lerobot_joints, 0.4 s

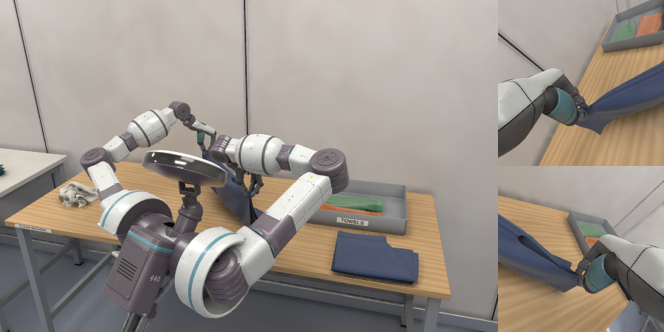R joints 148 10 -91 110 78 -104 116, 631 161 989, 0 -1 -100, 94 -34 0, 0, tips 22 50 152, 30 69 154, 6 68 153. L joints -38 105 95 86 98 -72 -9, 778 554 1030, 1 0 -100, -94 35 -1, 0, tips 23 -46 154, 31 -67 156, 6 -65 155. Torso joints 253. Base. Camera -570 -907 1799, 69 61 -40, 66 -75 -2
{"right_j1.pos": 148.2, "right_j2.pos": 10.0, "right_j3.pos": -90.5, "right_j4.pos": 109.9, "right_j5.pos": 77.5, "right_j6.pos": -104.0, "right_j7.pos": 116.1, "right_grip.pos": 0, "right_thumb_x.pos": 21.7, "right_thumb_y.pos": 49.8, "right_thumb_z.pos": 151.7, "right_index_x.pos": 30.0, "right_index_y.pos": 69.5, "right_index_z.pos": 154.5, "right_middle_x.pos": 6.0, "right_middle_y.pos": 67.5, "right_middle_z.pos": 152.7, "left_j1.pos": -38.2, "left_j2.pos": 105.3, "left_j3.pos": 95.3, "left_j4.pos": 85.6, "left_j5.pos": 98.3, "left_j6.pos": -72.2, "left_j7.pos": -9.0, "left_grip.pos": 0, "left_thumb_x.pos": 22.8, "left_thumb_y.pos": -46.3, "left_thumb_z.pos": 154.3, "left_index_x.pos": 30.6, "left_index_y.pos": -67.3, "left_index_z.pos": 155.9, "left_middle_x.pos": 6.0, "left_middle_y.pos": -65.1, "left_middle_z.pos": 155.1, "t1.pos": 253.2, "forward.pos": 0.0, "left.pos": 0.0, "turn_left.pos": 0.0}

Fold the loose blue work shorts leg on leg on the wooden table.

{"right_j1.pos": 147.1, "right_j2.pos": 8.2, "right_j3.pos": -91.3, "right_j4.pos": 112.5, "right_j5.pos": 77.5, "right_j6.pos": -104.5, "right_j7.pos": 120.6, "right_grip.pos": 0, "right_thumb_x.pos": 23.3, "right_thumb_y.pos": 61.7, "right_thumb_z.pos": 147.7, "right_index_x.pos": 29.4, "right_index_y.pos": 58.8, "right_index_z.pos": 150.5, "right_middle_x.pos": 6.2, "right_middle_y.pos": 67.1, "right_middle_z.pos": 152.7, "left_j1.pos": -39.1, "left_j2.pos": 101.3, "left_j3.pos": 94.1, "left_j4.pos": 89.6, "left_j5.pos": 98.8, "left_j6.pos": -70.3, "left_j7.pos": -9.4, "left_grip.pos": 0, "left_thumb_x.pos": 23.3, "left_thumb_y.pos": -67.3, "left_thumb_z.pos": 146.8, "left_index_x.pos": 29.3, "left_index_y.pos": -51.8, "left_index_z.pos": 150.0, "left_middle_x.pos": 6.5, "left_middle_y.pos": -59.5, "left_middle_z.pos": 151.7, "t1.pos": 253.2, "forward.pos": 0.1, "left.pos": -0.2, "turn_left.pos": 0.0}
